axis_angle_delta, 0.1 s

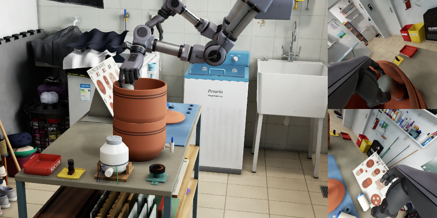R 531 -350 385, -1 0 -100, 94 34 -1, 67, tips 15 6 124, 24 87 126, 5 87 125, -11 40 66, -27 38 59. L 579 297 293, -2 -1 -100, -36 -93 1, 26, tips 14 -18 124, 23 -74 126, 5 -45 63, -12 -43 56, -28 -40 51. Base. Camera 344 2094 754, 5 -96 -29, -100 -5 2

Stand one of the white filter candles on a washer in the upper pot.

right position: 0.0 0.0 0.0; gripper: 6.6; thumb: 0.0 0.0 0.0; index: 0.0 0.0 0.0; middle: 0.0 0.0 0.0; ring: 0.0 0.1 0.0; little: 0.0 0.0 0.0
left position: 0.2 0.2 -0.1; rotation: 0.01 -0.01 -1.00 27.9; gripper: 1.1; thumb: 0.7 -3.8 -1.3; index: -0.3 3.8 -1.5; middle: 0.0 0.0 0.0; ring: 0.0 0.0 0.0; little: 0.0 0.0 0.0
base: 0.0 0.0 0.0
